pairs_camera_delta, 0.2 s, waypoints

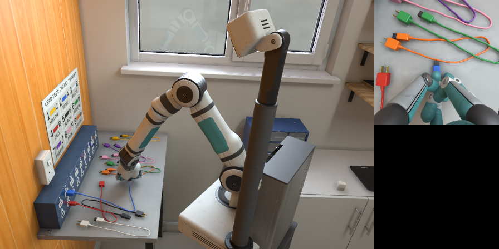R -279 246 1429, -18 48 86, 71 67 -22, 22, tips 0 24 108, -22 9 81, 14 19 147, 4 -8 128, -23 -8 147. Base. Camera 944, 5 -88 -48

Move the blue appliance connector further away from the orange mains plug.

position x=-1 y=+7 z=+8 rotation rx=+0.1 ry=-0.1 rz=+0.1 grip=+6 thumb thumb_x=+0 thumb_y=+4 thumb_z=-8 index index_x=+3 index_y=-2 index_z=+12 middle middle_x=+0 middle_y=+0 middle_z=+0 ring ring_x=+5 ring_y=-3 ring_z=-6 little little_x=+0 little_y=+0 little_z=-1 | base forward=+0 left=+0 turn_left=+0.0
